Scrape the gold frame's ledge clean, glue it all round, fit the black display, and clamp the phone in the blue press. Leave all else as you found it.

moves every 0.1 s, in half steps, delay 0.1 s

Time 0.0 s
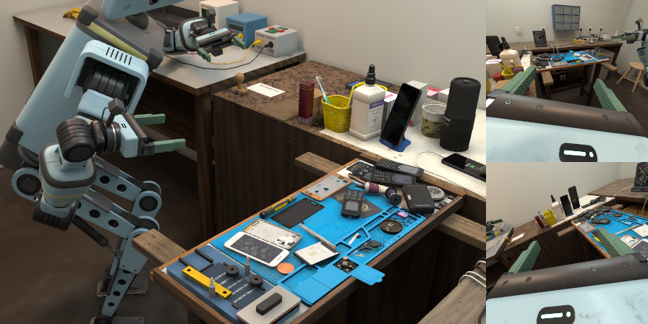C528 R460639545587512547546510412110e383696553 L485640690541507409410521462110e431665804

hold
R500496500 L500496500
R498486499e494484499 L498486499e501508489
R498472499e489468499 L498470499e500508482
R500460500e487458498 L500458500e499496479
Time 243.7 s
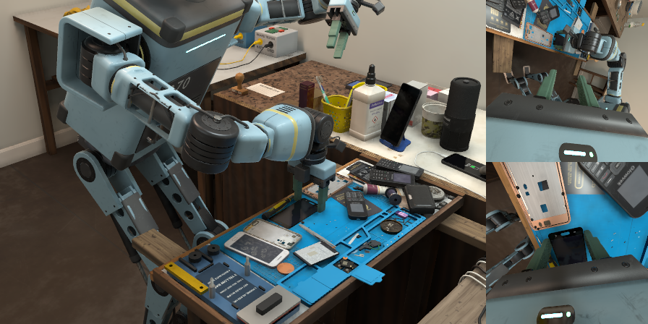C528 R541693553502600503571501430062e484624500 L557615611472569434453430446041e552610714

hold
R501506498501500498497
hold
R500506500498500499497
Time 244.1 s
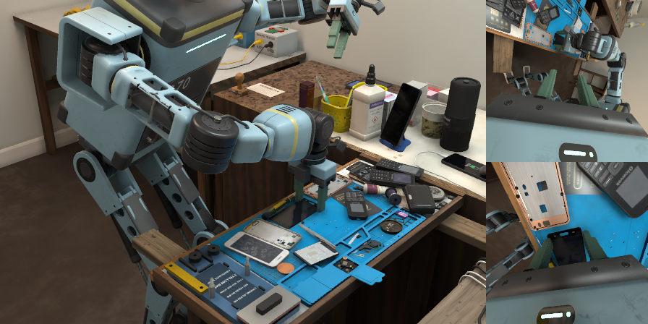C528 R541693553502600503571501430058e484624500 L557615611472569434453430446041e552610714

hold
R500506500498500499497
hold
R497506501500500500497
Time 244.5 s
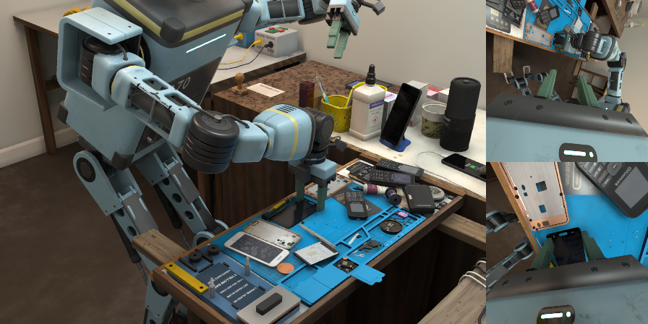C528 R542693552502600502571500430053e484624501 L557615611472569434453430446041e552610714

hold
R500508500502500501497
hold
R500506500500500500497
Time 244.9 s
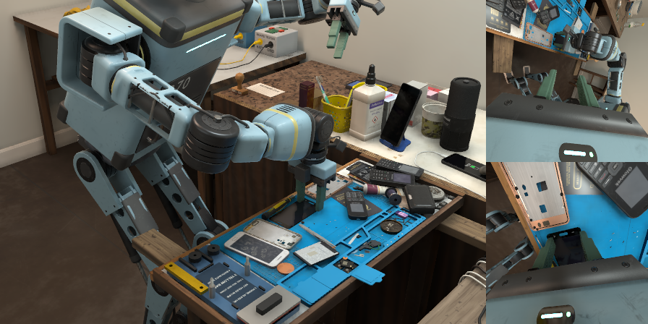C528 R542693553502600503571500430048e484624500 L557615611472569434453430446041e552610714

hold
R497506501500500500497
hold
R498506499502500501497
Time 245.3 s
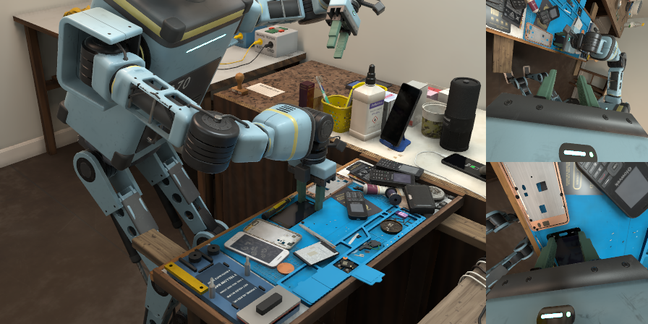C528 R542693553503600502571499430042e484624501 L557615611472569434453430446041e552610714

hold
R501508498500500500497
hold
R498506499500500500497
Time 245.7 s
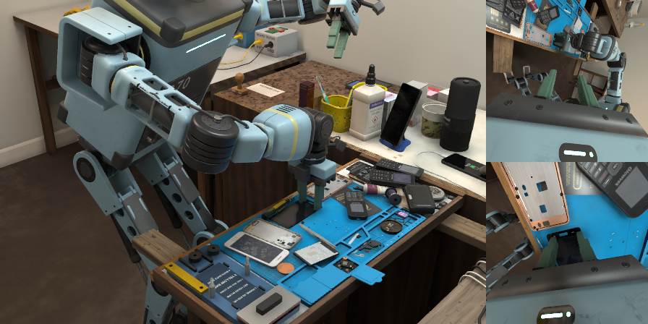C528 R542693553503600502571500430037e484624500 L557615611472569434453430446041e552610714

hold
R498508499500500500497
hold
R500508500501500503497
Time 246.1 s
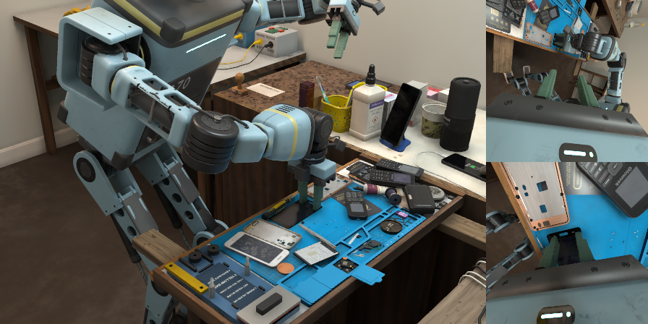C528 R541693553503600502571499430032e484624500 L557615611472569434453430446041e552610714

hold
R501506498500500500497
hold
R498506499500500500497
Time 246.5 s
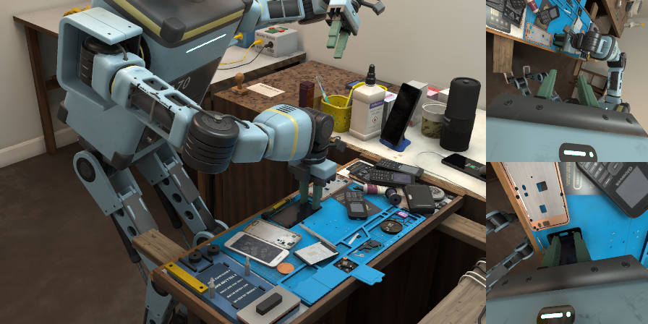C528 R542693553502600503571500430026e484624501 L557615611472569434453430446041e552610714

hold
R501506498500500500497
hold
R502506496498500499497
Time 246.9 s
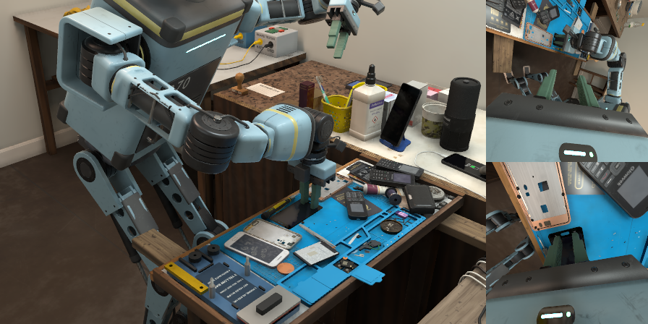C528 R541693553502600503571501430021e484624501 L557615611472569434453430446041e552610714

hold
R502506496498500499497
hold
R502506496501500498497
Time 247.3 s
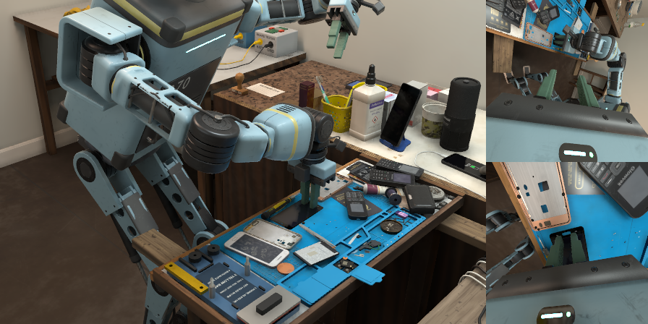C528 R541693553502600503571501430015e484624501 L557615611472569434453430446041e552610714

hold
R502506496498500499497
hold
R503506495498500499497
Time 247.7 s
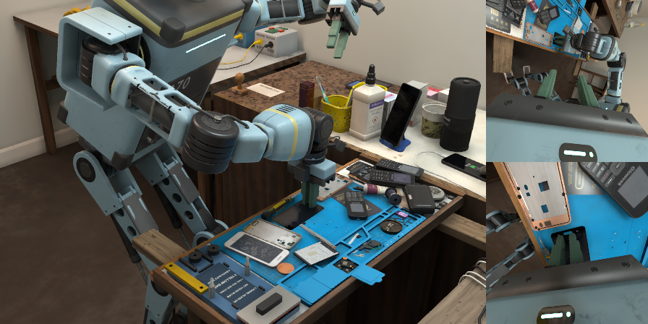C528 R541693553502600503571501430010e484625501 L557615611472569434453430446041e552610714

hold
R503506495500500500497
hold
hold
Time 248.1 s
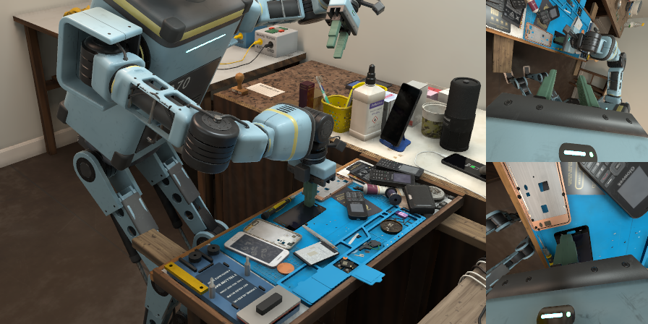C528 R541693553502600503571501430000e484624501 L557615611472569434453430446041e552610714

hold
R502494496499500497520
R503482495499498497540
R508476493500496500540
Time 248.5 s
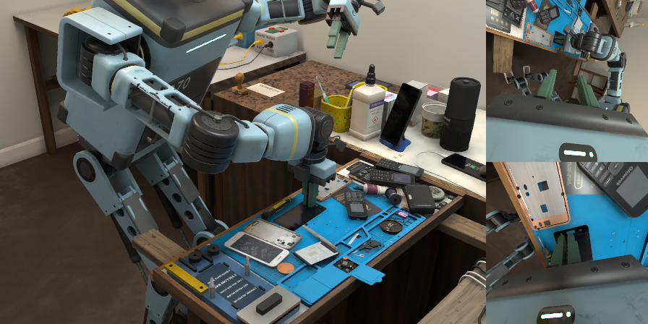C528 R541692553502600503571500430012e484624500 L557615611472569434453430446041e552610714

R511480492500494500540
R507490495500496500540
R504496497500498500533
hold
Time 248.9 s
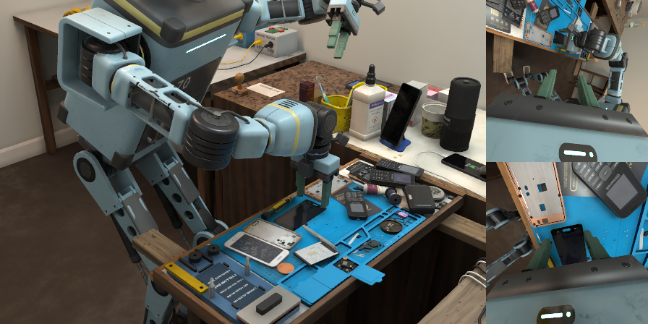C528 R543689551502600503574500432069e484622500 L557615611472569434453430446041e552610714

hold
R500512500
R500524500500502500500
R500526500
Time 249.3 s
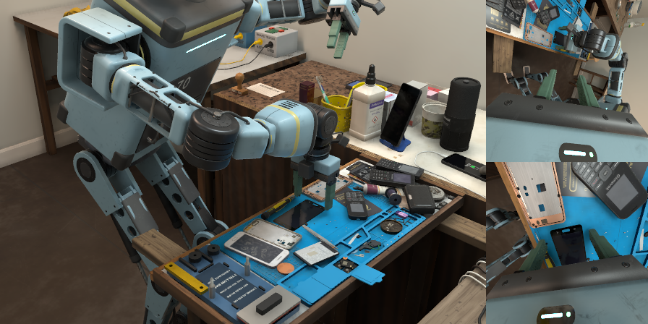C528 R543691551502600503574500432081e484622500 L557615611472569434453430446041e552610714

R500520500
hold
hold
R500504500500500500497
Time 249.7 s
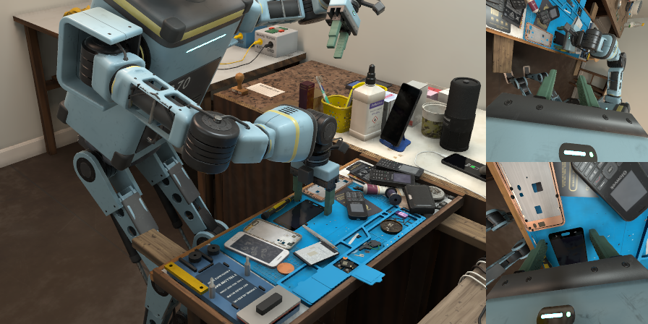C528 R543694551502600503573500432081e484624501 L557615611472569434453430446041e552610714

hold
R497502501500500500497
hold
R498502499502500501497
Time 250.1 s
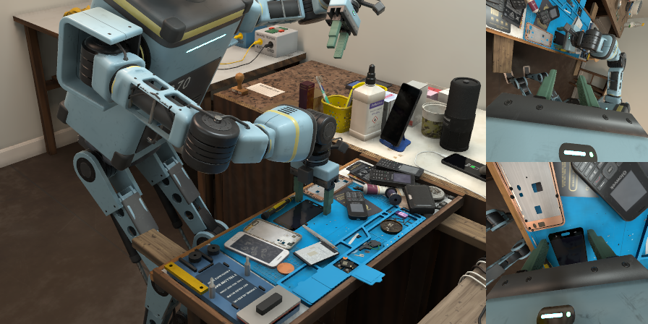C528 R543694551503600502573499432075e484624501 L557615611472569434453430446041e552610714

hold
R500504500500500500497
hold
R499504502499500502497
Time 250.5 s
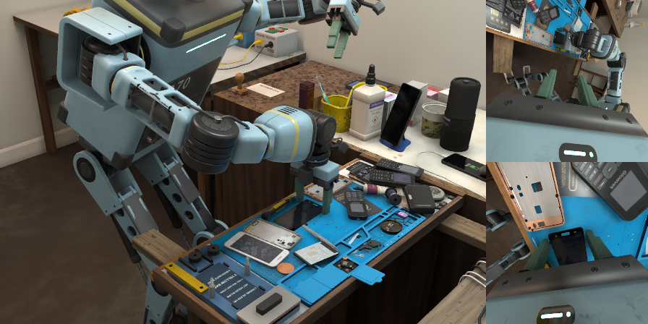C528 R543694551503600503573500432069e484624500 L557615611472569434453430446041e552610714

hold
R499502502502500501497
hold
R498502499502500501497
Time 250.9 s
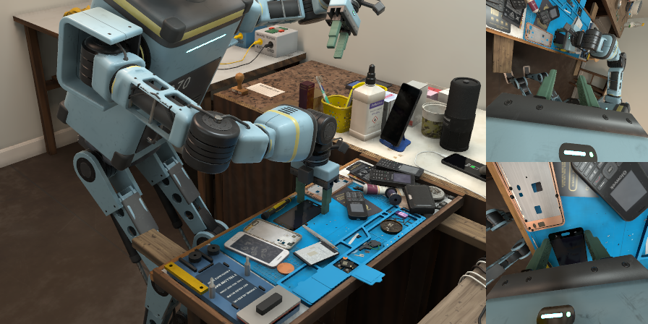C528 R543694551502600502573500432064e484624501 L557615611472569434453430446041e552610714

hold
R500504500500500500500
hold
R499502502500500500497
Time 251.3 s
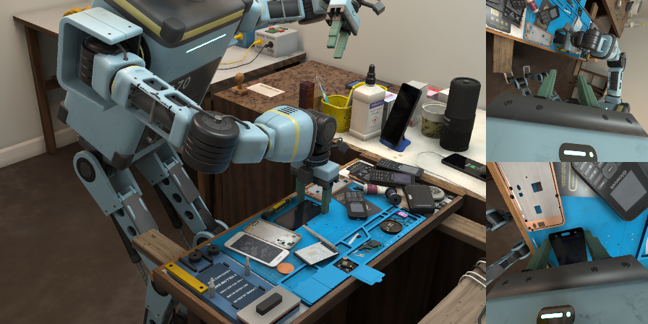C528 R543694551503600502573500432063e484624501 L557615611472569434453430446041e552610714

hold
hold
R500486500
R501472503
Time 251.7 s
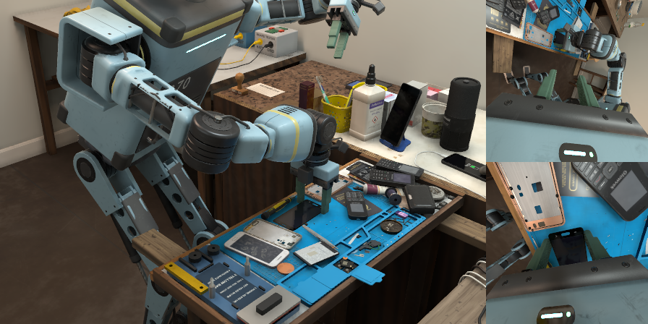C528 R543694551502600502573500432063e484624501 L557615611472569434453430446041e552610714

R511468519e513478509
R519476538
R526488551500502500500
R529500559
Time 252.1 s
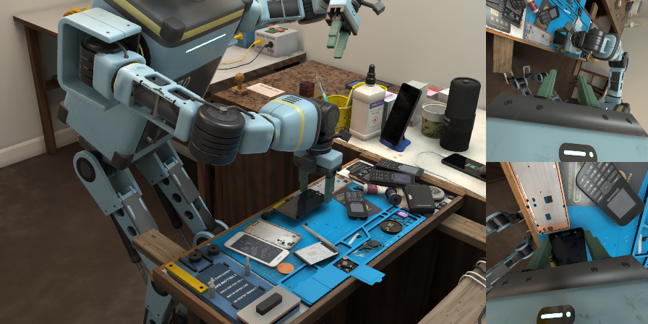C528 R546688557503600502573500432063e487621503 L557615611472569434453430446041e552610714

R532504562500502500500
R531504560500502500500
R525502550
R518502536
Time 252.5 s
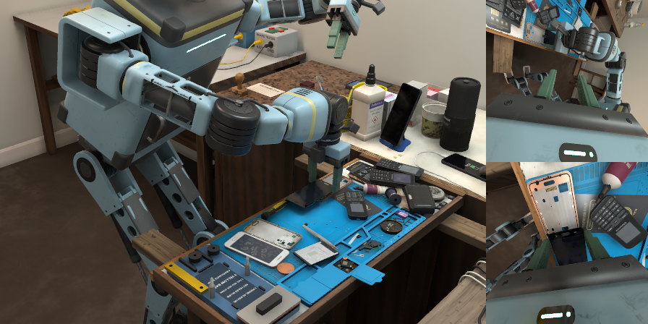C528 R552689569502600503572500430063e494622515 L557615611472569434453430446041e552610714

R511500519
hold
hold
R500500500
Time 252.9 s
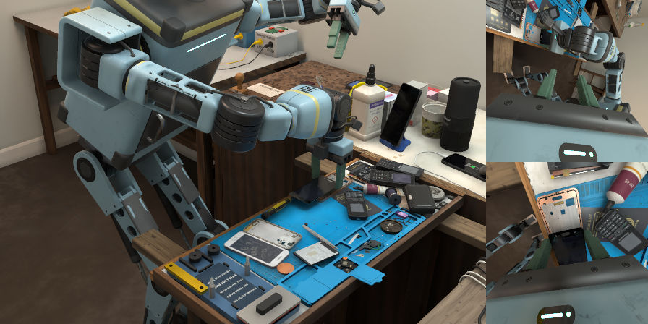C528 R554689573502600503572500430063e497623520 L557615611472569434453430446041e552610714

R501500503
R510502512500502500500
R523502522
R532502534
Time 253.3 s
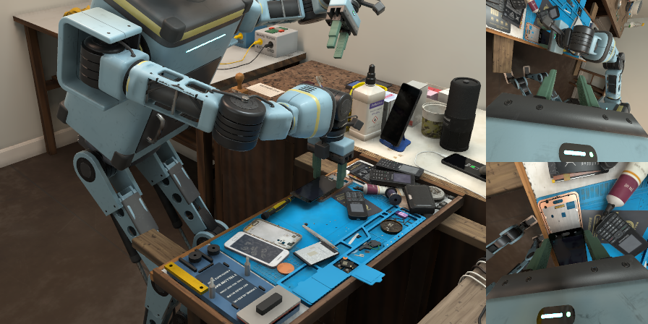C528 R556689575502600503571500430063e497623521 L557615611472569434453430446041e552610714

R536502540
R532506536
R525508526
R514512513
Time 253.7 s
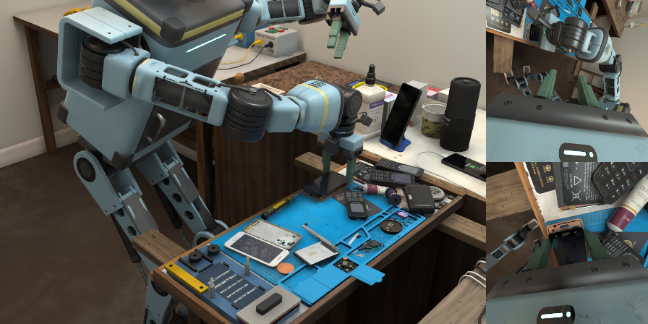C528 R563690582502600503571501430063e501623532 L557615611472569434453430446041e552610714

R505514504
R500510500499500497500
hold
hold
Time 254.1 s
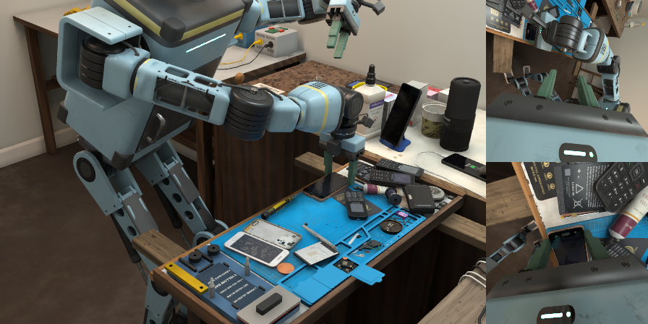C528 R564692583503600502571499430063e502624536 L557615611472569434453430446041e552610714

R501502498502500501508
hold
R500502500
hold
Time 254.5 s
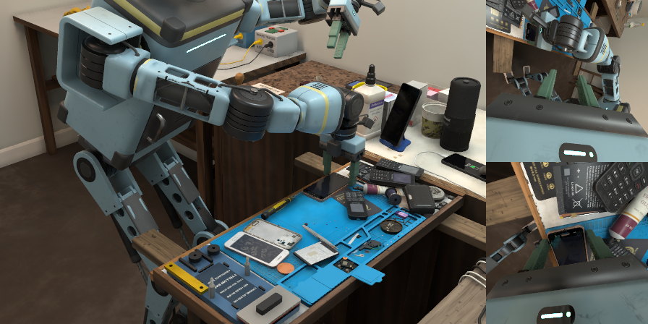C528 R564692583503600503571500430071e502624535 L557615611472569434453430446041e552610714

hold
hold
R500496500
R499486497
